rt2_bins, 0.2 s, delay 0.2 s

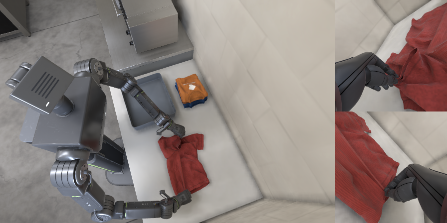R 484 -289 33, 13 6 -99, 89 44 14, 0, tips 13 37 104, 17 42 105, 3 41 107, -10 38 103, -23 40 92. L 471 50 43, 19 -8 -98, -89 40 -21, 0, tips 14 -38 105, 19 -45 106, 2 -38 105, -10 -38 102, -23 -40 91. Base. Camera 441 -277 1208, -4 40 -92, 100 -1 -5

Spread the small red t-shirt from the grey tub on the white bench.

0 128 128 128 128 128 128 254 128 128 128 128 128 128 128 128 128 128 128 128 128 128 128 129 128 127 128 128 128 255 126 140 133 128 119 132 127 121 130 128 123 128 127 123 129 128 128 128
